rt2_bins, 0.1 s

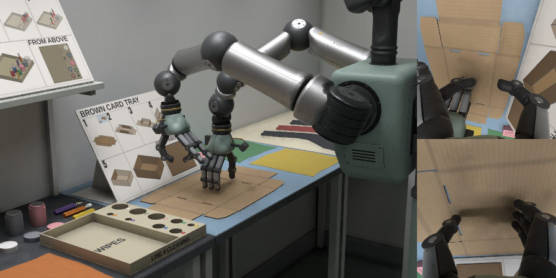R 547 -36 30, 0 -1 -100, 4 100 -1, 98, tips 0 -59 145, 23 57 147, 0 57 147, -23 57 147. L 622 86 103, -15 1 -99, 99 -4 -15, 36, tips 0 28 129, 23 -101 130, 0 -26 130, -23 -101 130. Base. Camera -426 1613 646, 51 -82 -25, -85 -52 -1

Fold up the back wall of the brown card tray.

0 128 129 128 128 128 128 44 128 125 128 128 131 128 128 131 128 128 131 128 128 128 128 128 128 128 181 128 128 128 128 128 128 128 128 128 128 128 128 128 128 128
